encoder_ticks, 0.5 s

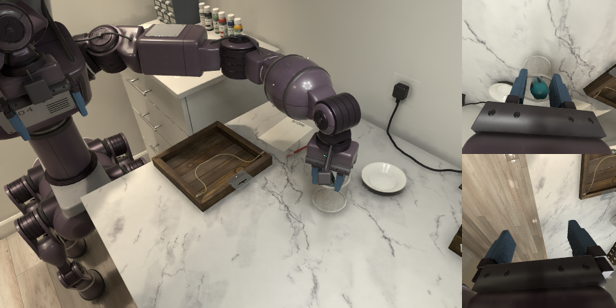R joints 130 43 -49 108 -73 115 -80, 582 13 360, 0 0 -100, 0 100 0, 94. L joints 103 70 -57 56 86 -91 122, 867 454 119, 2 -3 -100, -92 -39 0, 40. Torso joints 76. Camera 1215 3 694, -65 39 -66, 58 81 -10
3530,2533,1491,3275,1218,3359,1134,94,3223,2844,1403,2683,3022,1017,3437,40,76

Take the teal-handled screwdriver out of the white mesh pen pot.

3526,2533,1490,3276,1216,3357,1133,94,3294,2788,1272,2656,2869,920,3472,40,77
